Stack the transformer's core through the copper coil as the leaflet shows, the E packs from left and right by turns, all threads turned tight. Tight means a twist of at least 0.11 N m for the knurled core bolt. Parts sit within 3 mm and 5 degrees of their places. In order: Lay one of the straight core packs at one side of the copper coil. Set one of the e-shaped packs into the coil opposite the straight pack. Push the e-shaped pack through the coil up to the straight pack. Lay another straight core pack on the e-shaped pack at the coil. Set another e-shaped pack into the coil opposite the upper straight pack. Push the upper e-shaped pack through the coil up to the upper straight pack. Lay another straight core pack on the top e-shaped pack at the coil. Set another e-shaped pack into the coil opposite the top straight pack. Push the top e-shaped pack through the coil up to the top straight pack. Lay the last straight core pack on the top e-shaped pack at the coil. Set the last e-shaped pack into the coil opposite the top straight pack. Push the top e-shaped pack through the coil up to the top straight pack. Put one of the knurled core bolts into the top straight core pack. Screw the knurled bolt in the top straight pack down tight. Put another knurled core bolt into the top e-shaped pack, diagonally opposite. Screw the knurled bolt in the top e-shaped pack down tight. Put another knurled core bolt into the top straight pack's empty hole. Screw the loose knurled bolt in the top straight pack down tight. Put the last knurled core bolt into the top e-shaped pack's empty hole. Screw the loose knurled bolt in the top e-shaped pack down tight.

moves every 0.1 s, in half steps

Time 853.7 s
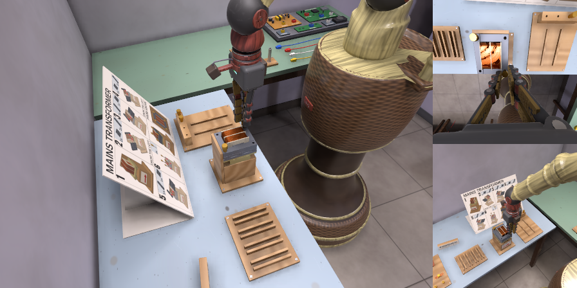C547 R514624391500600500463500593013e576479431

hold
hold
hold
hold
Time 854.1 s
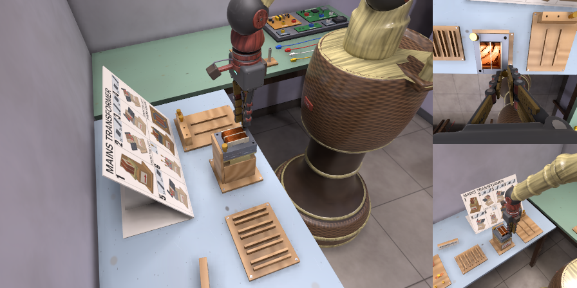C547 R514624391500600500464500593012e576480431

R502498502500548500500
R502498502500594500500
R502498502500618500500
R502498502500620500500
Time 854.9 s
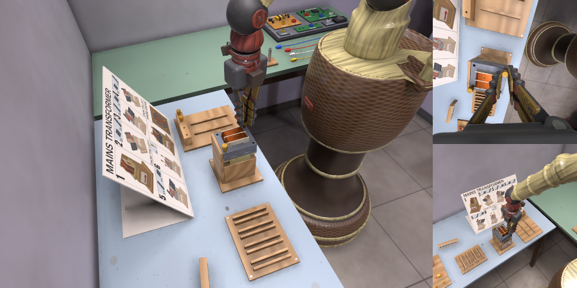C547 R514624391500600500589500545012e576480431

R504498503500622500500
R504498503500622500500
R504498503500620500500
R504498503500620500500
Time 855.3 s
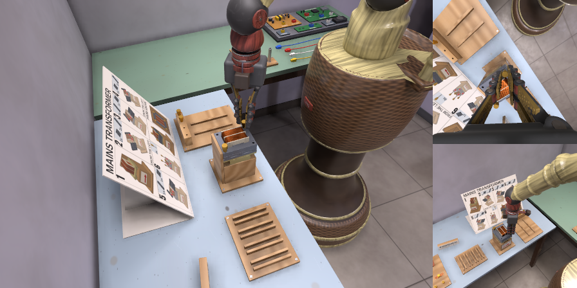C547 R514624391500600500592500462012e576480431

R504498503500620500500
R504498503500622500500
R504498503500622500500
R504498503500620500500
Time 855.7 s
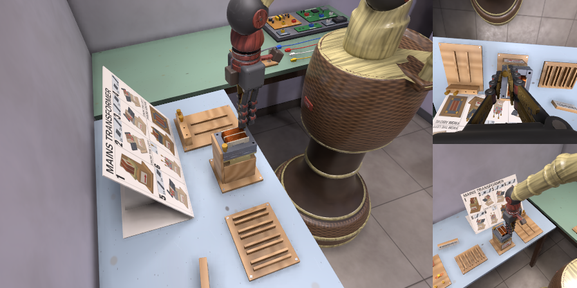C547 R514624391500600500532500405012e576480431

R504498503500620500500
R504498503500622500500
R502498500498622500500
R502498500498620500500
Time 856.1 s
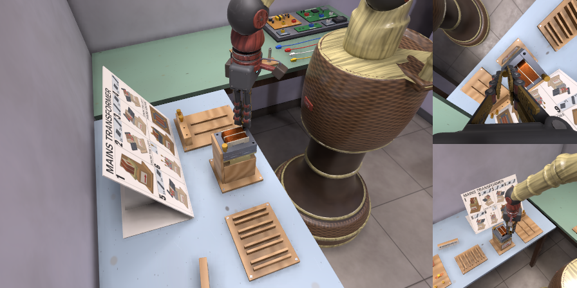C547 R514624391500600501450500414012e576480431

R502498500498620500500
R502498500500622500500
R502498500500622500500
R502498502500618502500
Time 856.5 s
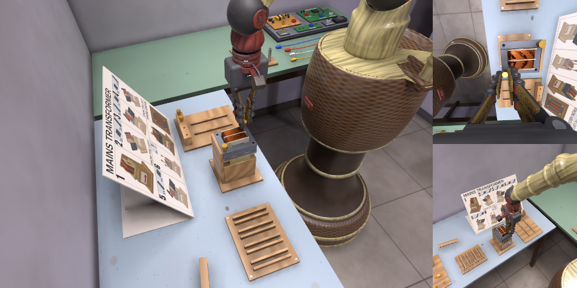C547 R514624391500600501402500480012e576480431

R502498502500596502500
R502498502500570500500
R502498502500538500500
hold
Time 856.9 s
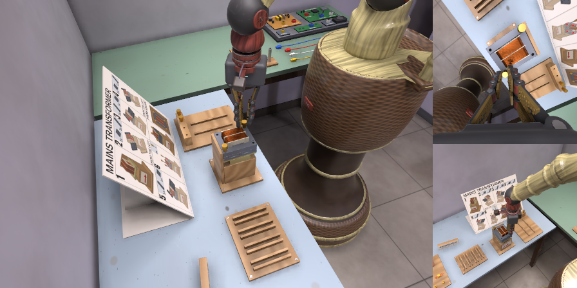C547 R514624391500600501402500522012e576480431

hold
hold
R502498502500502500511
Re502510502
hold
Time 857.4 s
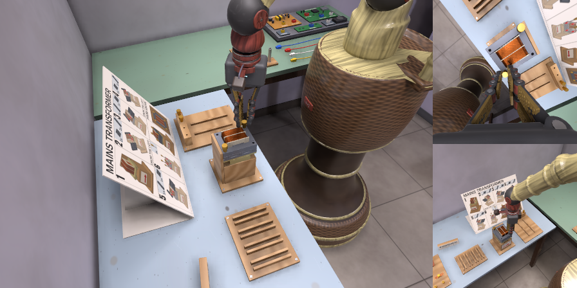C547 R514624391500600501403500523012e576480431

hold
hold
hold
hold
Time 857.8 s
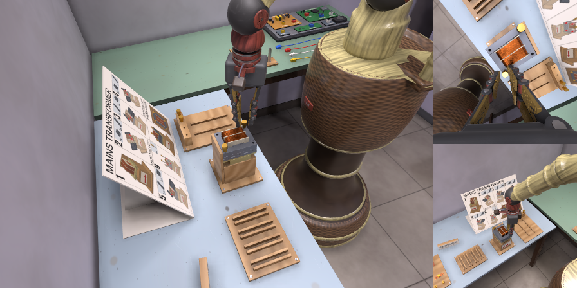C547 R514624391500600501403499523023e577480431

hold
R501492504
R502480502
R490472510498494502500
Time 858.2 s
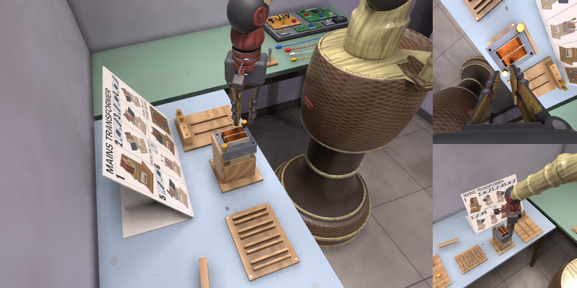C547 R514622391500600501403500523023e577480432

R473472525498484502500
R449478547500472502500
R425484563499464504500
R412494571499462504500
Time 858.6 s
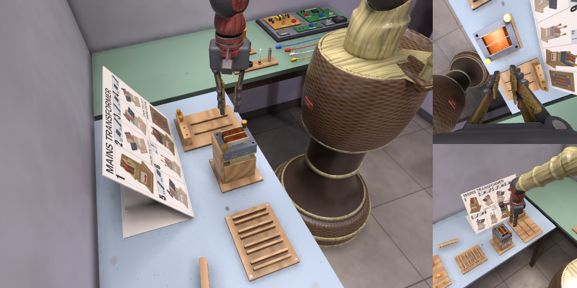C547 R502618401498600499400498503023e575479436

R410510571500464502500
R410530567502470498500
R411548563502476498500
R411560561502480498500
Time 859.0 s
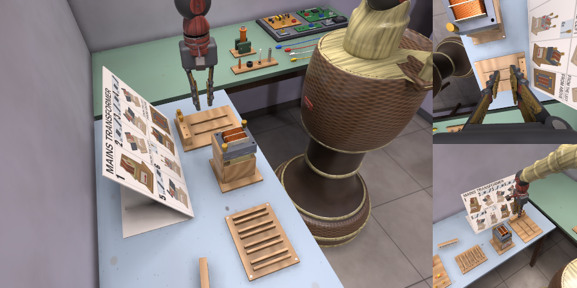C547 R483626414500600499402500482023e561486439

R413566561502482500500
R420564558502484500500
R429556552502486502500
R444544540502488502500
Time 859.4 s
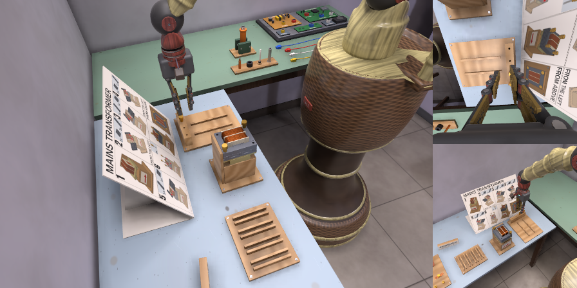C547 R467639425501600500404501472023e545498442

R462528528499492504500
R481514515500496502500
hold
R500498502
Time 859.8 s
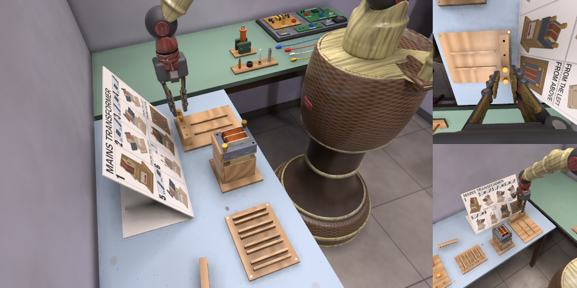C547 R463642427501600500405501469023e541503443

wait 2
R502498500
hold
R502498500
R502498500
hold
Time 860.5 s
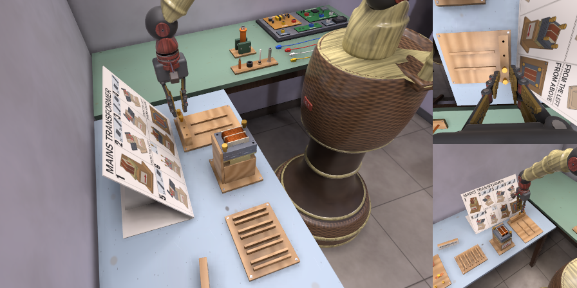C547 R463642427500600500405500469023e540503443

hold
hold
R504510501
R504522499500498502500
R504526499
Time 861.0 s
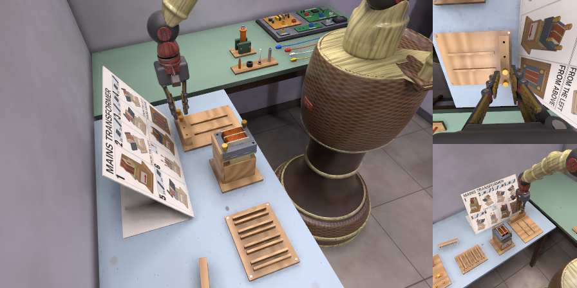C547 R463645427500600500405500468023e540504443

R502520500
R502514502
R502506502
R502500502
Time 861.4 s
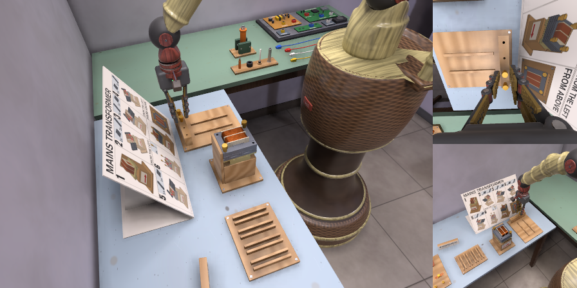C547 R463649427500600500405500468023e538506442

R502498502500500500484
hold
hold
hold
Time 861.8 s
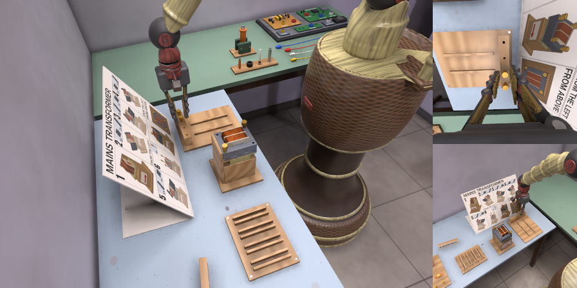C547 R463649427500600500405500468022e538506442

hold
hold
hold
hold
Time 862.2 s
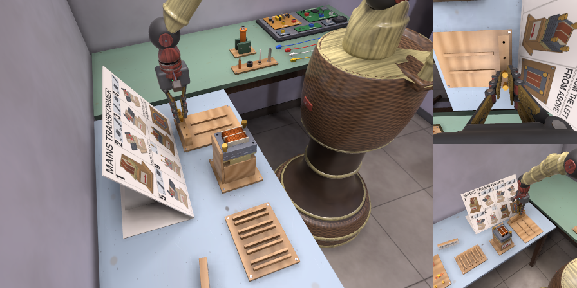C547 R463649427500600500405500468013e538506442

hold
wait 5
R502494502
hold
hold
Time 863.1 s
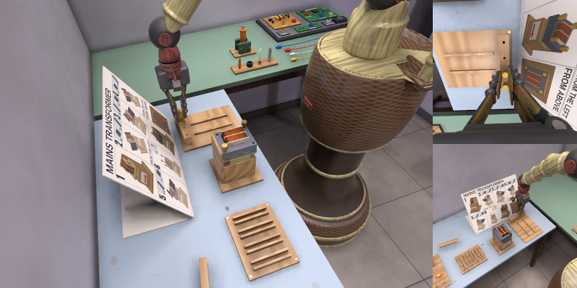C547 R463648427500600500405500468012e538506442

hold
R502486502
R502470502
R502448502
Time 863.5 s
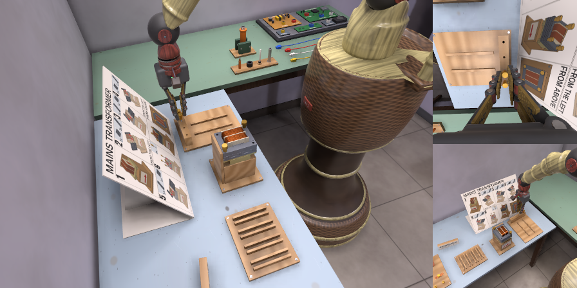C547 R463645427500600500405500468012e539505443

R504434501500498500500
R510434490500482502500
R515440474500462502500
R527434454499438504500
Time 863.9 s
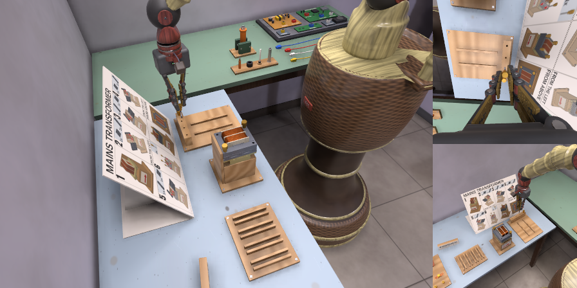C547 R465633423498600500412498452012e545497443

R535420441501422506500
R550412440501412508500
R565420447501410506500
R578432453504412503500
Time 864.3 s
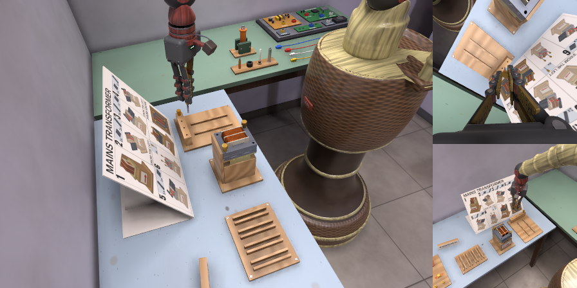C547 R476617411493600498457495410012e559486440

R587440459504412501500
R598450465504412499500
R605456469505412497500
R610462465505412497500
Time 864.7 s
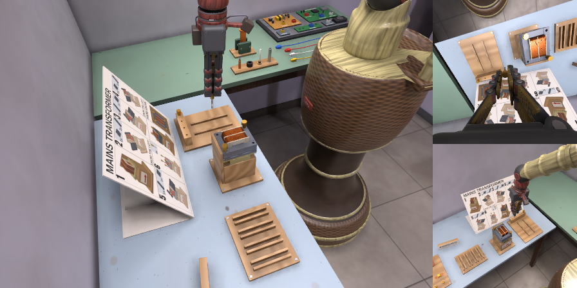C547 R496607403494600498518499402012e576476440

R606466456504408499500
R597476447504406499500
R587486439504404499500
R568502431505406497500
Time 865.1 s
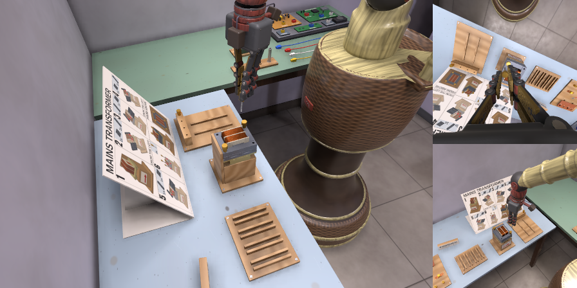C547 R515603392495600498575502434012e589471440

R550518426505412495500
R527534430503424494500
R511540439503440494500
R499534459501460496500
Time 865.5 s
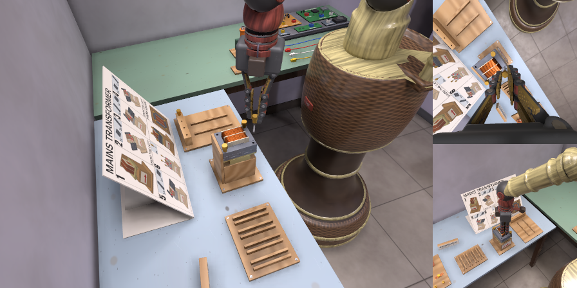C547 R519610378500600500597500477012e585475432

R498524475500476498500
R499510492498488500500
hold
hold
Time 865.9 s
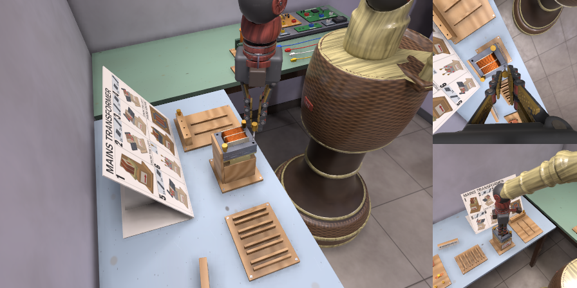C547 R519612376500600499599500485012e582477429

hold
R500506500502500500500
R500514500
R502514502
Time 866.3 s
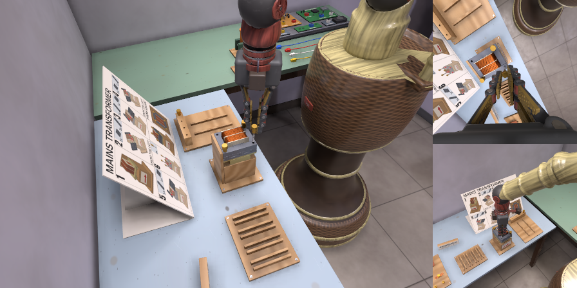C547 R519614375500600501599500485012e581478428

R502508502
R503506505
R504508503
R502504502
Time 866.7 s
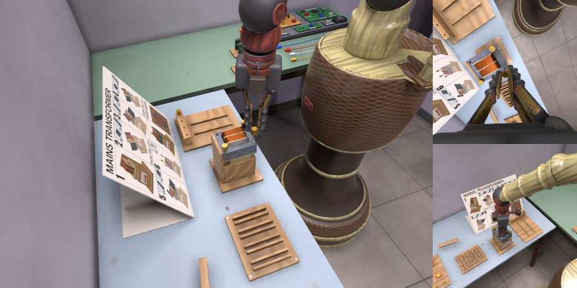C547 R519617376500600500599500485012e581478427

hold
hold
hold
R502506502
R502514502
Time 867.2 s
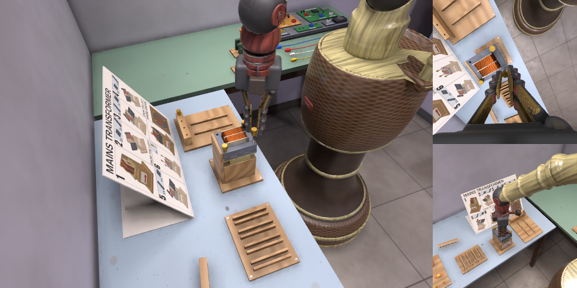C547 R519617375500600500599500485012e580479427

R502520502
R502518502
R502516502
R502514502
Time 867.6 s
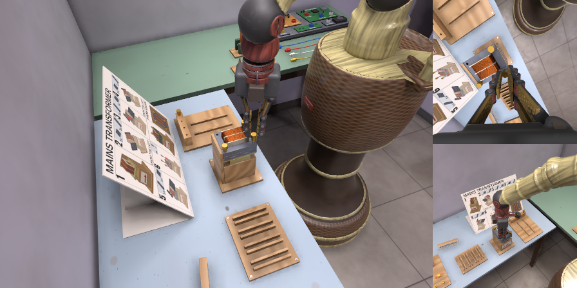C547 R519622376500600500599500485012e578481425

R502510502
R502508502
hold
hold
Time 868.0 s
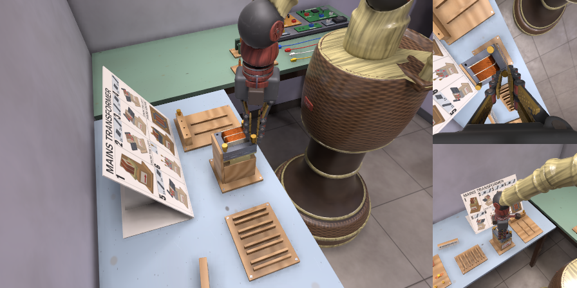C547 R519623376500600500599500485013e577482424

R502500502500550500500
R504500503500598500500
R504500503500624500500
R504500501500626502500
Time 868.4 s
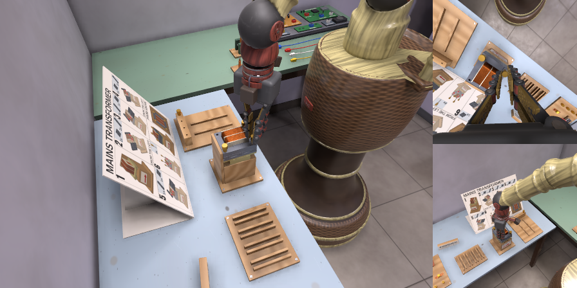C547 R519623376500600501577500436013e577482424

R504500501500626502500
R504500501498626502500
R504498501498626500500
R504498501498626500500
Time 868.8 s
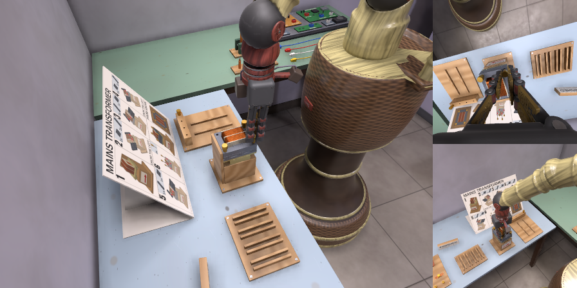C547 R519623376499600501500501400013e578481424

R502498500498626500500
R502498500498628502500
R502498500498628502500
R502498498500626502500
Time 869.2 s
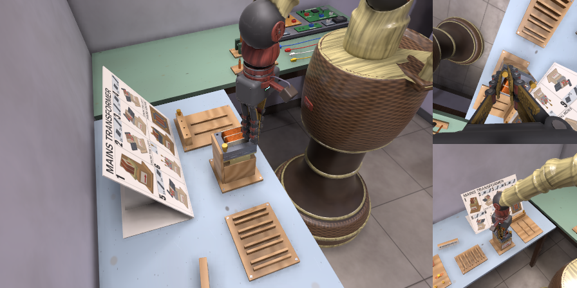C547 R519624376500600501422500437013e578481424

R502498498498626500500
R502498500498626502500
R502498500498626502500
R502498500500620502510
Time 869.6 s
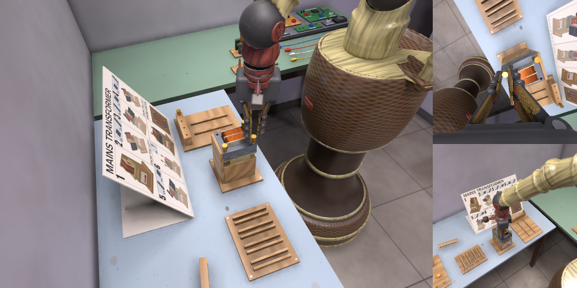C547 R519624376500600501402500520012e578482424

R500498500500592500508
R500498500498554500500
R502498500498514500500
R503496505500482500500
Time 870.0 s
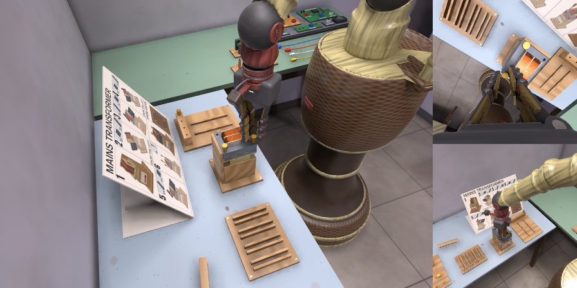C547 R519624375501600501419500559021e577482424

R503496505500438500500
R502494502500400500500
R500494502500380500500
R502494502500376500500
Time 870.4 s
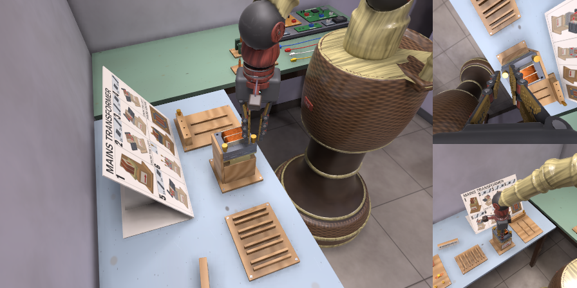C547 R519623375500600501400500503021e577481424

R501496504500376500500
R502496502500378500500
R502498502500378498500
R502498502500376498500
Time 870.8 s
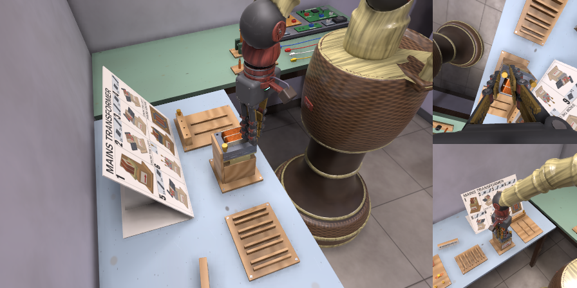C547 R519623375500600501433501426021e578481424

R502498502500376500500
R502496502500376500500
R502496502500376500500
R502496502500378498500
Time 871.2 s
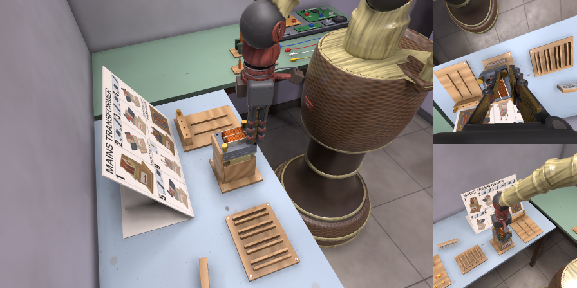C547 R519623375499600501515501401021e578481424

R501496504500378498500
R502496502500376500500
R502496502500376500500
R502498502500376500500
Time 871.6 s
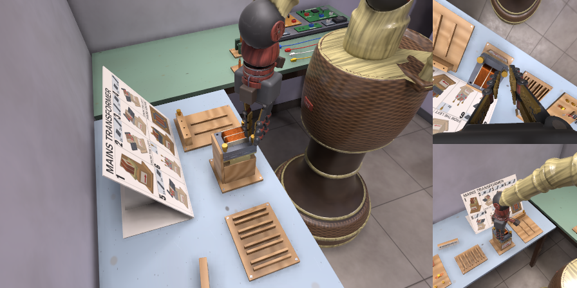C547 R519623376500600501585500447021e577481424

R502498502500378500500
R502496502500378500500
R502496502500376500500
R502496502500376500500
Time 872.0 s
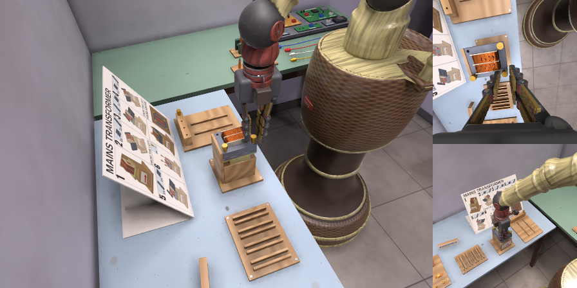C547 R519623375500600500595500531021e577481424

R502498502500376500500
R502496502500378500500
R502498502500378500500
R502498502500376500500
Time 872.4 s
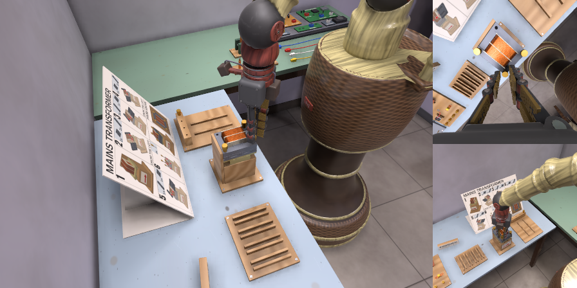C547 R519624376500600501538499593021e577481424

R502498502500376500500
R502496502500382500487
R502496502500414500500
R502498502500450500500
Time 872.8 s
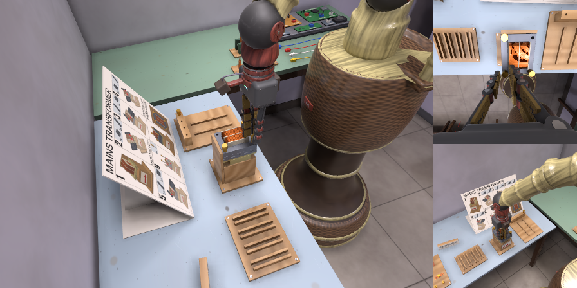C547 R519624376500600501462499592021e577481424

R502498502500480500500
R502496502500494500500
hold
hold
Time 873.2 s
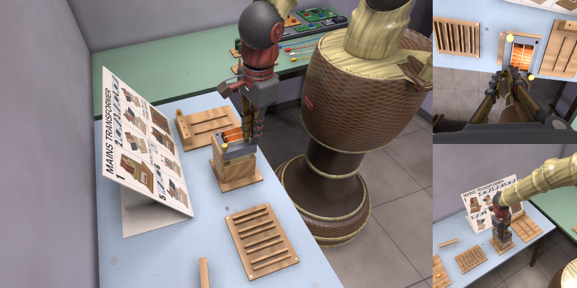C547 R519624376500600501453499588013e577481424

hold
hold
R502496502500548500500
R502496502500598500500
R502496502500622500500
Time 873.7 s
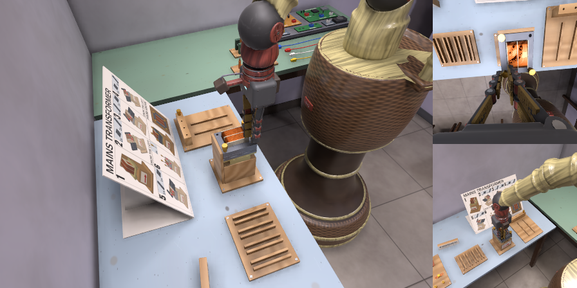C547 R519624376500600501484499599012e577481424

R502496502500624502500
R502496502500626502500
R504496501500626500500
R504496501498624500500
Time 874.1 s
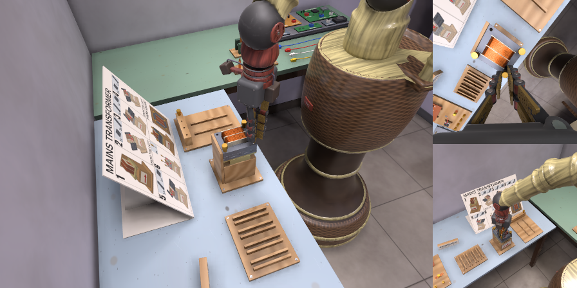C547 R519624376500600501566499575012e577481424

R504496501498624500500
R504496501500624500500
R504496501500626500500
R504496501498626500500
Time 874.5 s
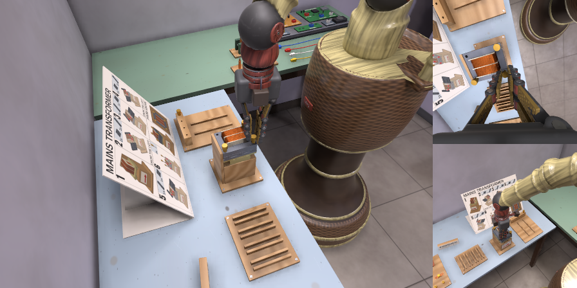C547 R519624376500600501600500497012e577481424

R502496500498626502500
R502496500498624502500
R502496500498624500500
R502494500498624500500
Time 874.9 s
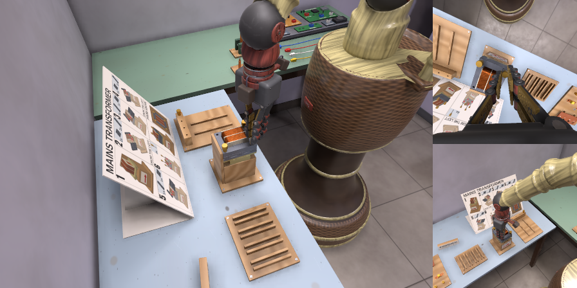C547 R519624376500600501561501421012e577481424

R502494500498626500500
R502494500498626502500
R502494500498624502500
R502494500498624502500
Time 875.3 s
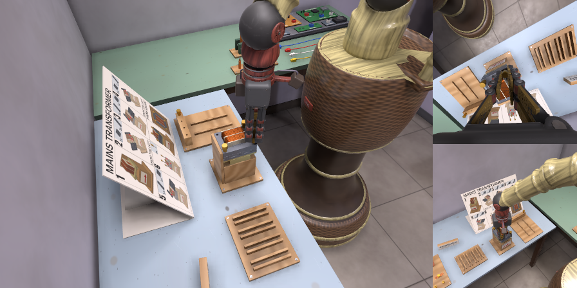C547 R519624376500600501478501402012e577481424

R502494500498626500500
R502494500498626502500
R502494500500624502500
R502494500500624500500
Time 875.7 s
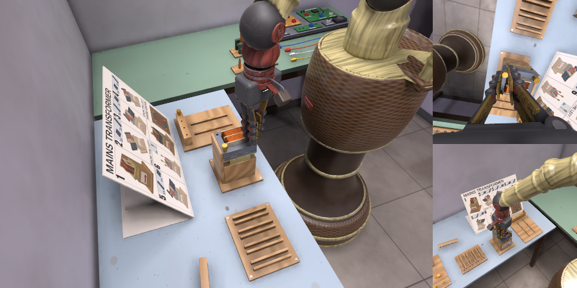C547 R519624376500600501411500455012e577481424

R500494500498624500500
R500494500498626502500
R502494500500620502510
R502494500500590502508
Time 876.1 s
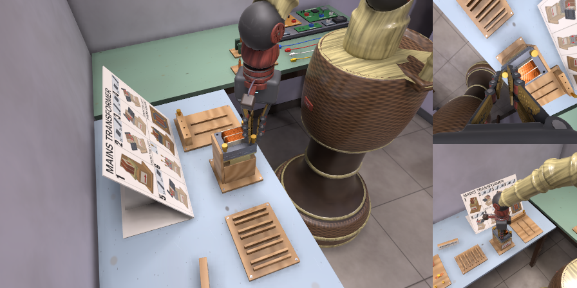C547 R519624376500600501408500539012e577481424

R502494502498552502500
R502494502498514500500
R502496502500482500500
R500496502500436500500
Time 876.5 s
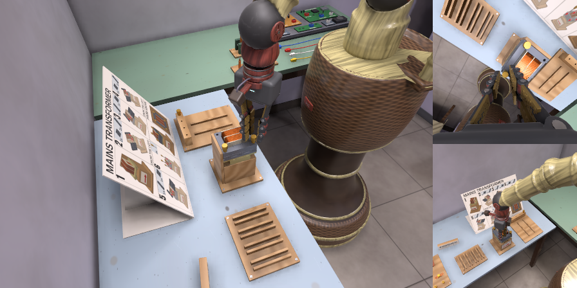C547 R519624376500600501416500554021e577481424

R502496502500400500500
R502494502500380500500
R502496502500376500500
R502496502500376500500
